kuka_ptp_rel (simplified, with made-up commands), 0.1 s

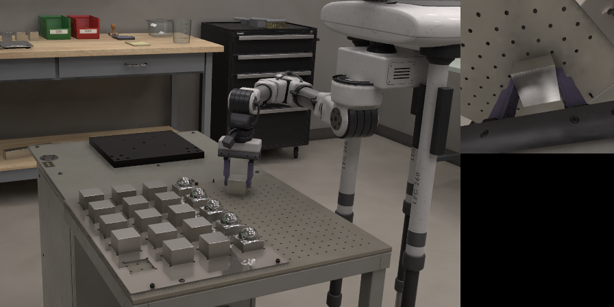R joints 97 91 -84 142 -85 93 -8, 511 -132 30, 1 1 -100, 80 -60 1, 51. Torso joints 541. Base. Camera 1306 1357 619, -44 -85 -29, -89 45 4

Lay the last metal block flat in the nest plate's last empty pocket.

PTP_REL {A1 -2.55, A2 1.10, A3 1.96, A4 -1.46, A5 2.16, A6 0.61, A7 0.36}
GRIP(40.6)
